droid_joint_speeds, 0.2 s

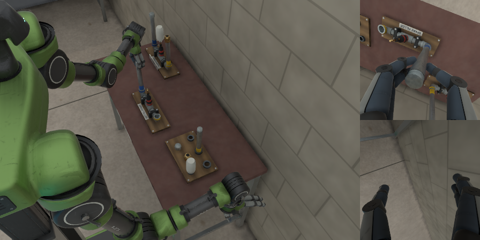R joints 1 8 92 0 -106 9, 582 -235 947, 55 -11 -83, 82 -13 56, 126, tips 0 -75 146, 12 74 147, -12 74 147. L joints 46 39 53 -25 -77 -119, 497 693 986, 4 -19 -98, -25 95 -19, 17, tips 0 19 144, 12 -15 146, -12 -14 145. Torso joints 771. Base. Camera 154 -594 2129, 26 58 -78, 90 -43 -1

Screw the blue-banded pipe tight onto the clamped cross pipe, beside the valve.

[0.00, 0.00, 0.00, 0.00, 0.00, 0.00, 0.00, 0.000, 0.000, 0.000, 0.000, 0.000, 0.000, 0.000, 0.000, 0.000, 0.08, -0.09, 0.16, 0.86, 0.49, -2.03, 0.99, 0.000, 0.000, 0.000, 0.000, 0.000, 0.000, 0.000, 0.000, 0.000, 0.000, 0.001, 0.000, 0.00]
